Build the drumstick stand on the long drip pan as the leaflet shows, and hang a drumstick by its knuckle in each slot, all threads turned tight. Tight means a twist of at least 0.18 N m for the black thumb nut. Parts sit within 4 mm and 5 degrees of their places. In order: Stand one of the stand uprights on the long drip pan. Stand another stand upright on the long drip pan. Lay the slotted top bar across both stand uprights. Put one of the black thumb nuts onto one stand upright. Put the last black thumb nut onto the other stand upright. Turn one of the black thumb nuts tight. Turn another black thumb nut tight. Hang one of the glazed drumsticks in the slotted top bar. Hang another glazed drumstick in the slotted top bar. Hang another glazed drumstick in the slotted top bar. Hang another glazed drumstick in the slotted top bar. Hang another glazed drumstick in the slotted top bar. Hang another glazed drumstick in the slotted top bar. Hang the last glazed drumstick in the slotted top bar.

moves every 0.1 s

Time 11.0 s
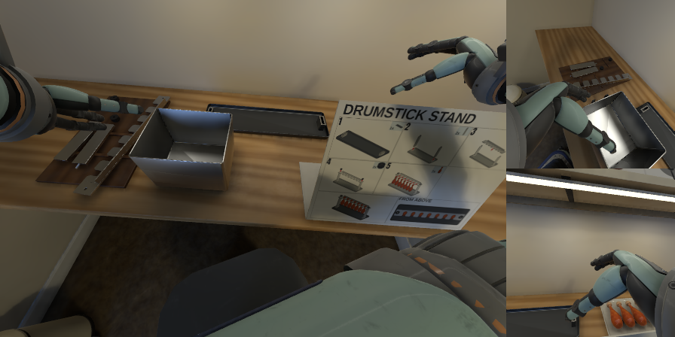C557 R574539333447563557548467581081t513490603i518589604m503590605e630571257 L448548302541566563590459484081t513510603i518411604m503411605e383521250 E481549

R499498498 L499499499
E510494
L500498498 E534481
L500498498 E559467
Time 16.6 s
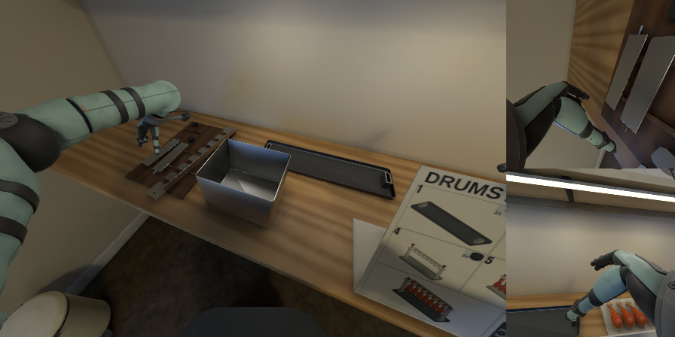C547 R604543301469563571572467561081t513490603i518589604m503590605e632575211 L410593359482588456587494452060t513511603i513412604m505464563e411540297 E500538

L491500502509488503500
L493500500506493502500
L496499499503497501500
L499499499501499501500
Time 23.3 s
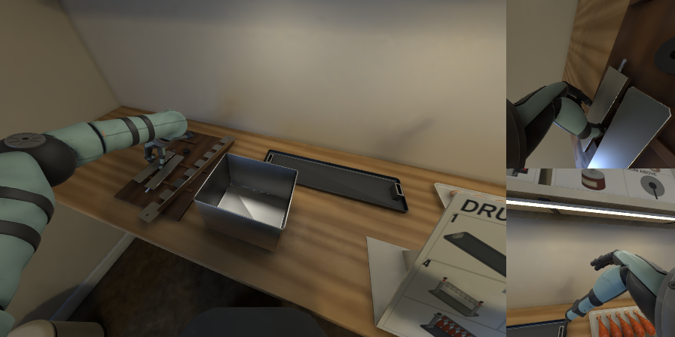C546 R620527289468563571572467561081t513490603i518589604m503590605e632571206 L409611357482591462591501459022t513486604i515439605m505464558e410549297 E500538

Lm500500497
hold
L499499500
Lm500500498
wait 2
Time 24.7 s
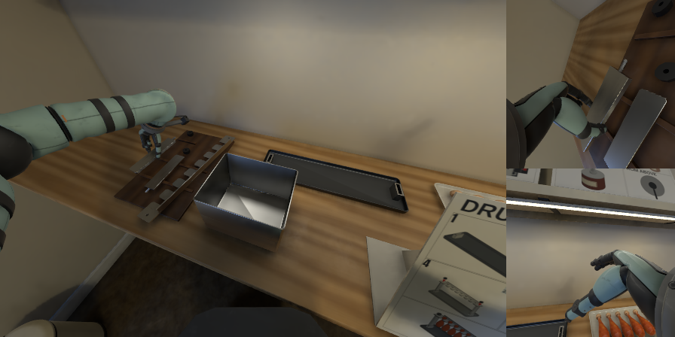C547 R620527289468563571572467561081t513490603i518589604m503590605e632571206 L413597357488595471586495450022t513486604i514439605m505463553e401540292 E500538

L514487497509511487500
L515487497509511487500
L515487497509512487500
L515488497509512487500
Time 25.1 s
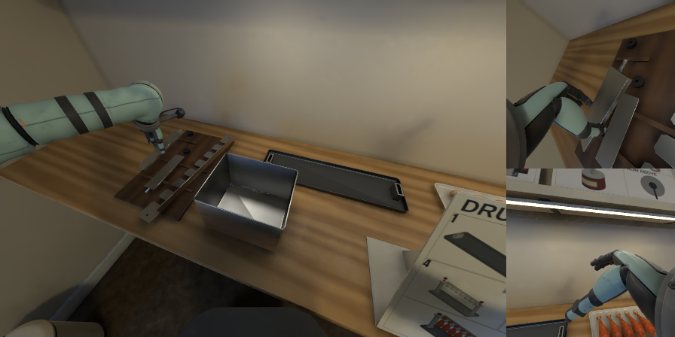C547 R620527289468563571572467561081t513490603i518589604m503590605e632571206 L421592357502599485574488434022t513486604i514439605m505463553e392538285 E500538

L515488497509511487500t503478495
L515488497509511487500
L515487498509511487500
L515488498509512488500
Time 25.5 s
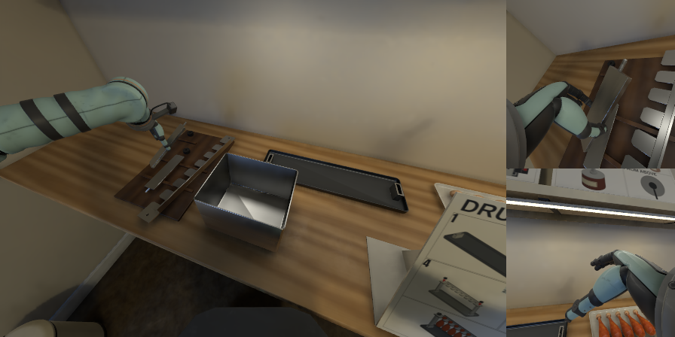C546 R620527289468563571572467561081t513490603i518589604m503590605e632571206 L428587356519598497559486421022t513486604i514439605m505463553e386539279 E500538

L515488497510512487500
L514488497510511487500
L514488498509511487500
L515488498509512487500
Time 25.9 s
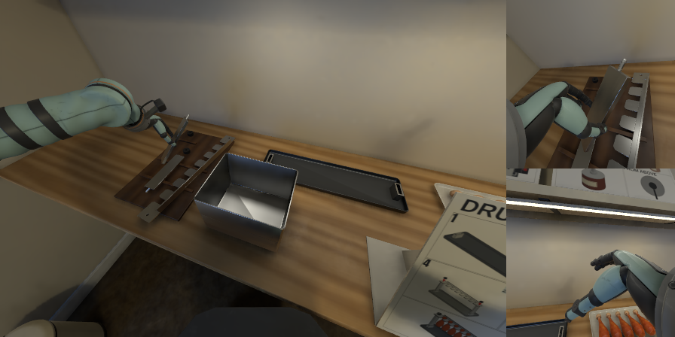C546 R620527289468563571572467561081t513490603i518589604m503590605e632571206 L436582356537593507542489410022t514486604i514439605m505463553e381541273 E500538

L515489498509512487500
L514489498509511487500
L512490498508510489500
L510492499507508491500
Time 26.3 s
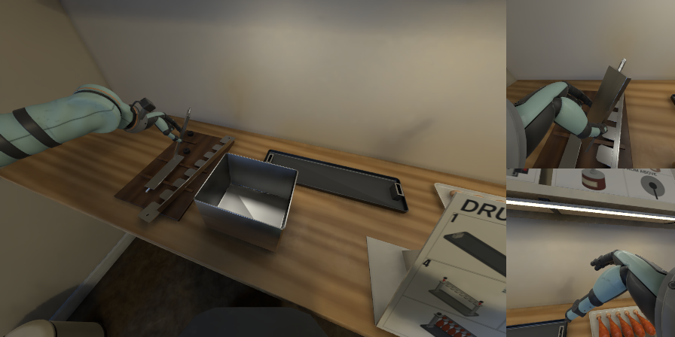C546 R620527289468563571572467561081t513490603i518589604m503590605e632571206 L444577356556582511523497403022t514486604i514439605m505463553e378544269 E500538

L506494499505505494500
L503496499502502496500
hold
hold
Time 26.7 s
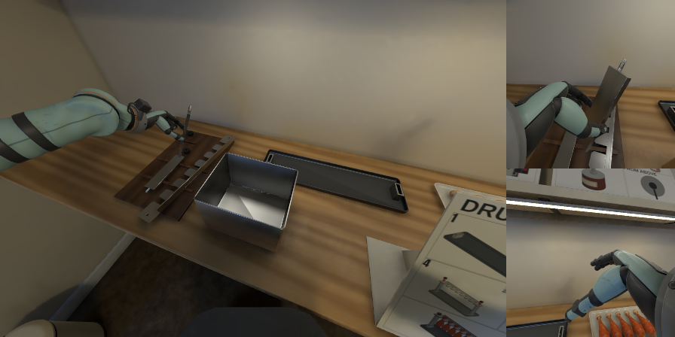C546 R620527289469563571572467561081t513490603i518589604m503590605e632571206 L446576356562578511518500402022t514486604i514439605m505463553e377545269 E500538

hold
B500498498
B499491494
B498482487
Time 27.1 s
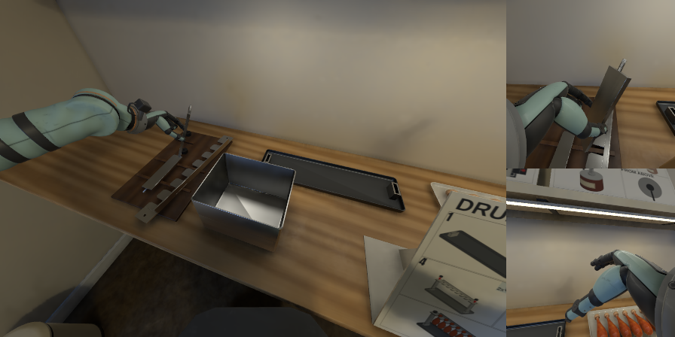C547 R620527289469563571572467561081t513490603i518589604m503590605e633571207 L446576356562577511518499402022t514486604i514439605m505463553e378545268 E500538

B497473480
B495464473
B494455468
B493448463
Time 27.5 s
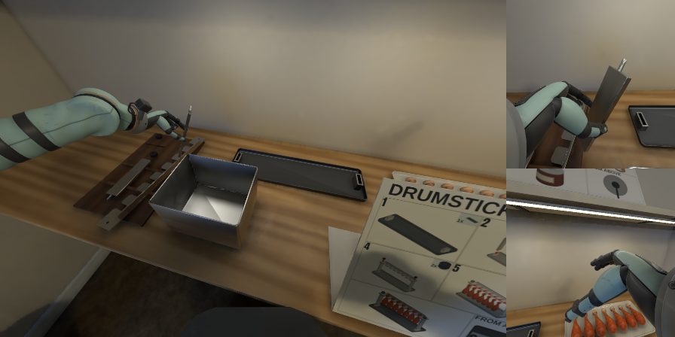C547 R621527289469563571572467561081t513490603i518589604m503590605e633571206 L446576356562578511518499402022t514486604i514439605m505463553e378545268 E500538

B492443458
B491439454
B490436452
B490433451
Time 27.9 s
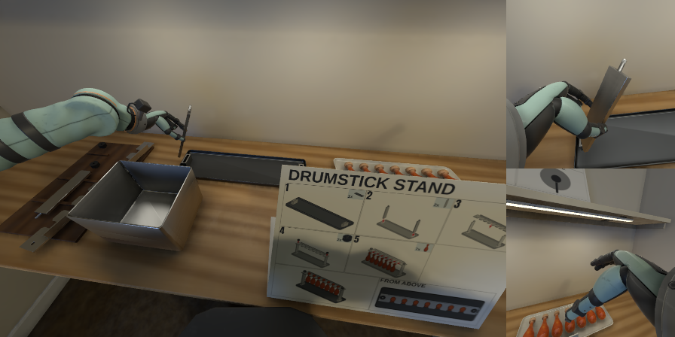C547 R620527289469563571572467561081t513490603i518589604m503590605e629571209 L446576355562578511518499402022t514486604i514439605m505463553e373545266 E500538

B490433451
B490434452
B490436453
B491440456
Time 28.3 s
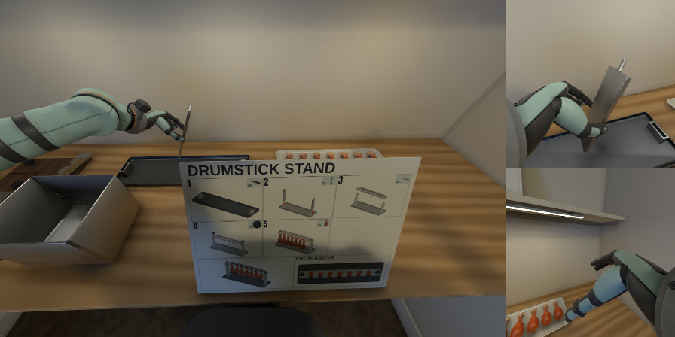C547 R620528289468563571572467561081t513490603i518589604m503590605e628571209 L445576355562578511518500402022t514486604i514439605m505463553e372545266 E500538

Lt503478495i501521494 B492445460
B493452464
B494459470
B496467476
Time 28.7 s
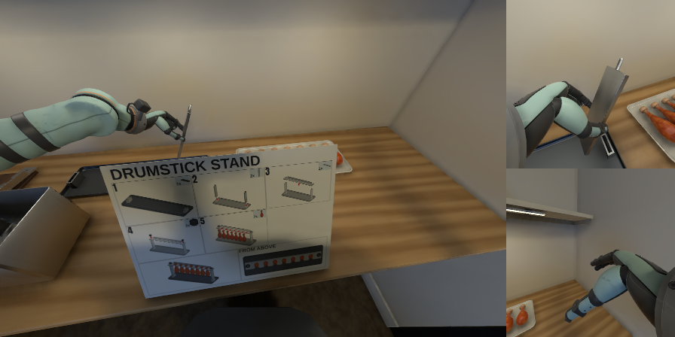C546 R620528289468563571572467561081t513490603i518589604m503590605e631571206 L445576356561578511518500402022t515486604i512440605m505463553e376545268 E500538

B497476482
B498485489
hold
hold
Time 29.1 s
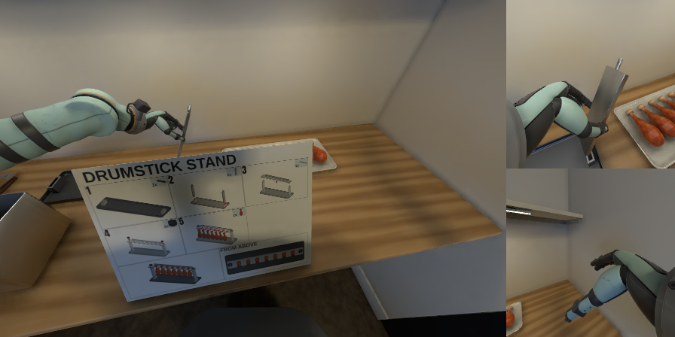C546 R619528289468563571572467561081t513490603i518589604m503590605e630570207 L445576356561578511518500402022t515486604i512440605m505463553e376545268 E500538

B500500500
Lt500477495e502493502
Le503485502
Le502480499
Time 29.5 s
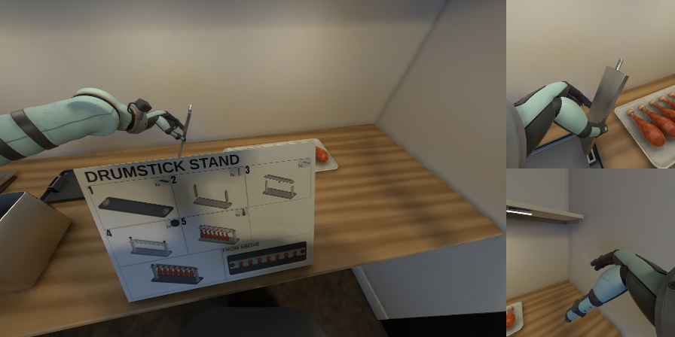C547 R620527289469563571572467561081t513490603i518589604m503590605e632571206 L446576356562578511518500402022t514486604i512439605m505463553e377542268 E500538

Le502481499
Le503482501
Re500499500 Le504482501
hold
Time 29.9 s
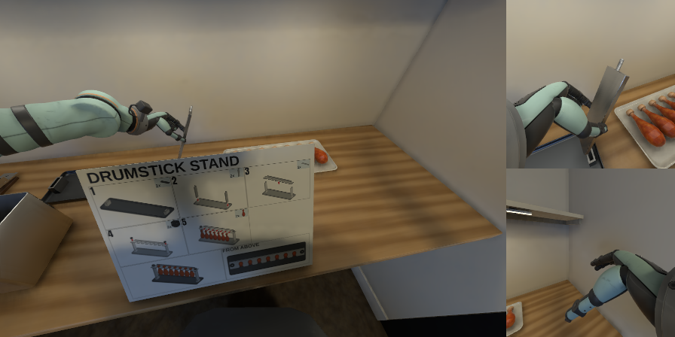C546 R620528289469563571572467561081t513490603i518589604m503590605e632571206 L446576356562578511518500402022t514486604i512439605m505463553e379534268 E500538

Lt500478495
hold
hold
L501500499
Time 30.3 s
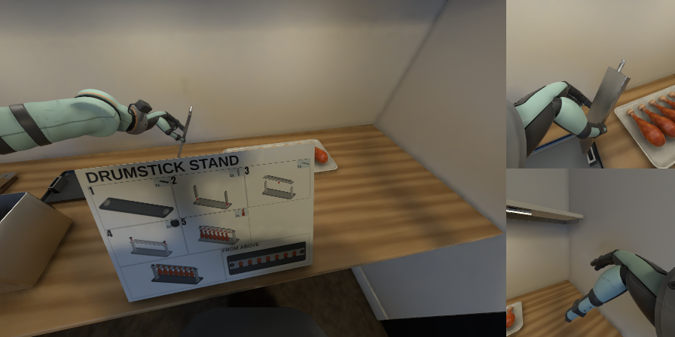C546 R620528289469563571572467561081t513490603i518589604m503590605e632571206 L446576356562578511518500402022t513486604i512439605m505463553e379534268 E500538

L506506499
L511513499501501499500
L509518499
L505519499500500500500
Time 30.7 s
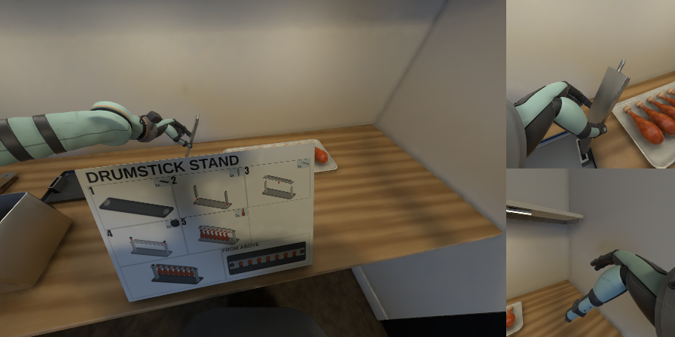C546 R620528289468563571572467561081t513490603i518589604m503590605e632571206 L449583356562577511518500402022t512486604i512439605m505463553e380536271 E500538

L502513499
L500506499
hold
hold
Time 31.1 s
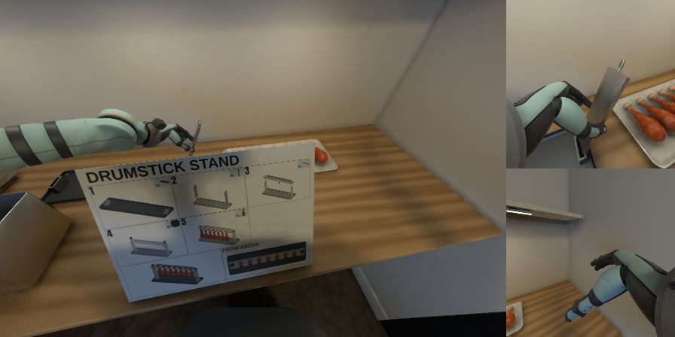C546 R620528289469563571572467561081t513490603i518589604m503590605e632571206 L450586356562577511518500402022t512486604i512439605m505463553e380538272 E500538

hold
L500499499
L499499499
L496500498501501500500
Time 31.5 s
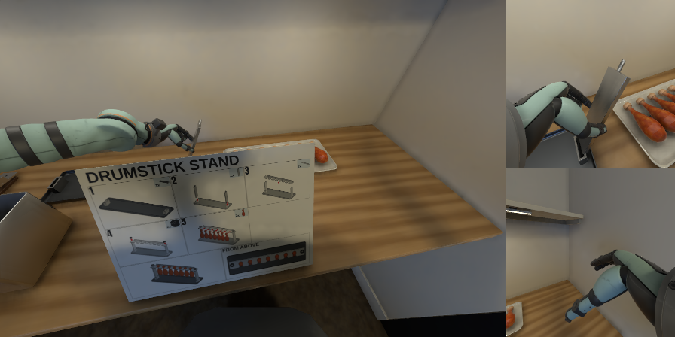C546 R620528289468563571572467561081t513490603i518589604m503590605e632571206 L450587356562577511518500402022t512486604i512439605m505463553e380539272 E500538

L493501497
L491504497500502499500
L491506498500502499500t500478495
L495505499501501499500e500499500
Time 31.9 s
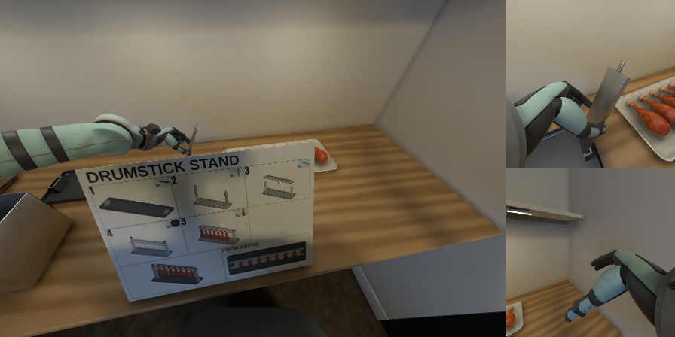C546 R620528289469563571572467561081t513490603i518589604m503590605e632571206 L446589356563577510515501401022t512486604i512439605m505463553e379539270 E500538

L500503499501500498500e502500503
L501501499501500496500
L499500498501500494500
L494499497501500489500
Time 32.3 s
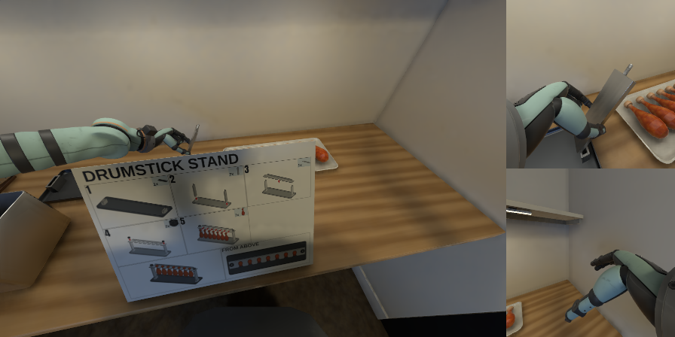C547 R620527289469563571572467561081t513490603i518589604m503590605e632570206 L447589355569571511515501401022t510486604i512439605m505463553e378539269 E500538

L490499496502500486500
L488500497503500486500
L490502498502500488500
L492503498502500491500
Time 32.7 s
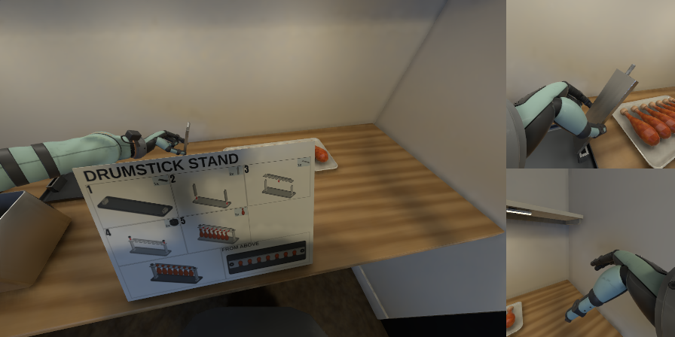C547 R620527289468563571572467561081t513490603i518589604m503590605e632570206 L443589355581556514516501401022t512486604i512439605m505463553e375544265 E500538

L493504497501500493500
L494505497501500494500
L494506497501500494500
L493507497501500494500
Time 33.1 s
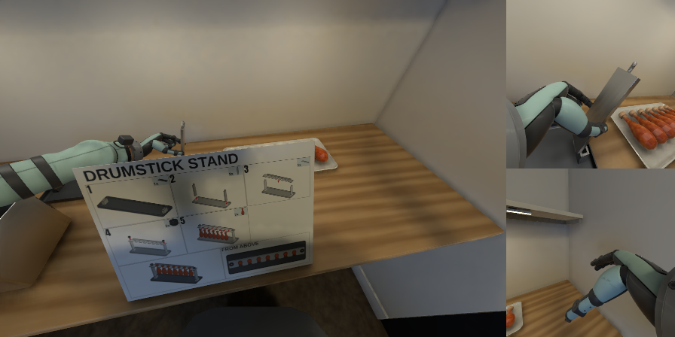C547 R620527289468563571572467561081t513490603i518589604m503590605e632570207 L440589355586548515516502401022t515485605i513439605m505463553e373553262 E500538

L493506497501501494500
L495505497500501495500
L497505498500500498500
hold
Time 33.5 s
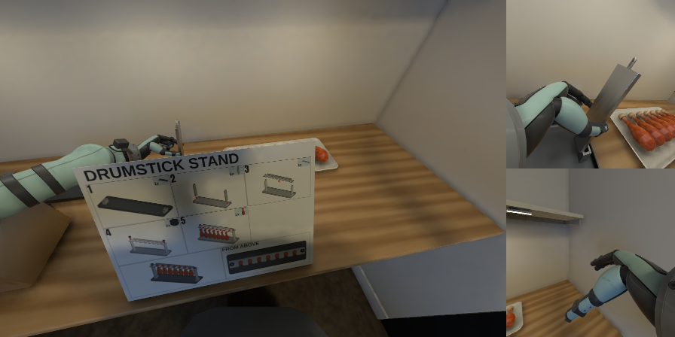C547 R620527289468563571572467561081t513490603i518589604m503590605e632570207 L439590354589543516516503401022t515485605i513439605m505463553e372561259 E500538

Lt496479494
hold
hold
L499500498
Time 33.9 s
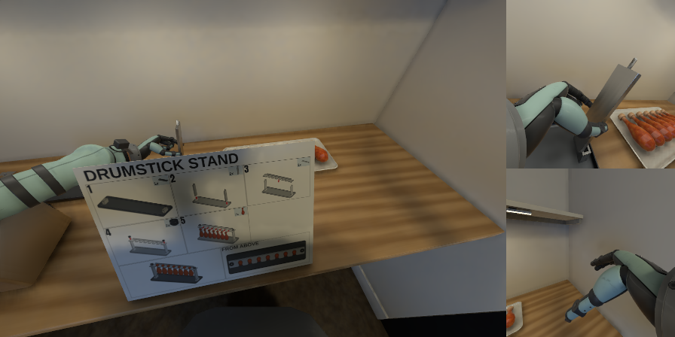C547 R620527289468563571572467561081t513490603i518589604m503590605e632570207 L439590354589543516516503401022t515485604i513439605m505463553e372561259 E500538

L500498498
L501494499499501501500
L503490499499501504500
L507490499499500509500t499479495i504523493
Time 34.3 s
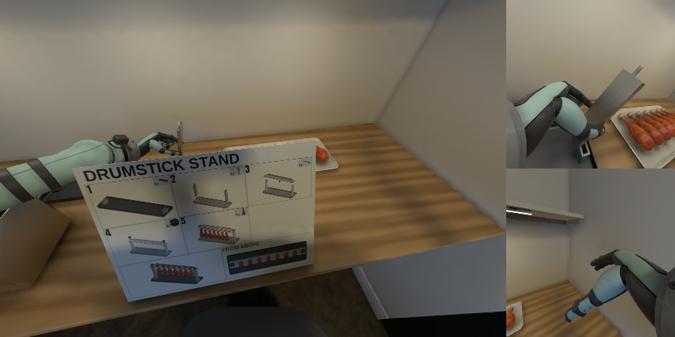C547 R620527289469563571572467561081t513490603i518589604m503590605e632570206 L440588354587547514515502401022t509485604i512439605m505463553e373557260 E500538

L510491500498500513500
L511491500497500517500e513449517
Re500500499 L511492500496500519500e516453517
L509493501497500517500t505479496i502522493e514468513
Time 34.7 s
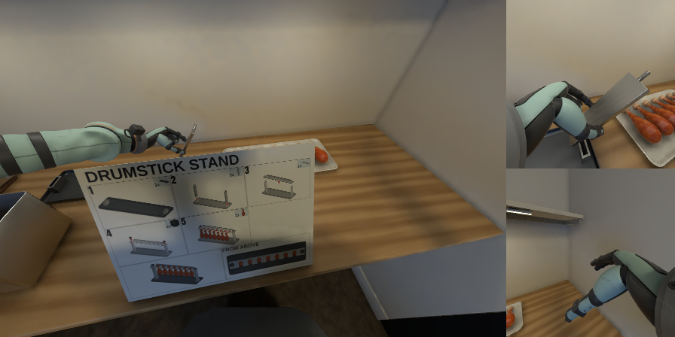C547 R620527289469563571572467561081t513490603i518589604m503590605e632570206 L444586355573568512515501401022t507485604i514439605m505463553e377537267 E500538

L508496501497500514500
L505495501498500510500t506479496
L502497500499500506500
hold
